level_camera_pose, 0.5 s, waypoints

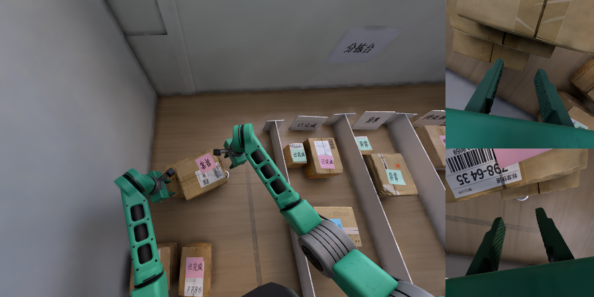R 30 736 217, -18 98 -9, -42 1 91, 48. L -233 735 96, 19 98 9, 42 0 -91, 48. Base. Camera 974, 0 93 36, 100 0 0
R508684304482598491458501591048 L442684274519598509542500409048 B500500500

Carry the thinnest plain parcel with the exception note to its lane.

R507684304481598491458500591000 L442684274519598509542500409000
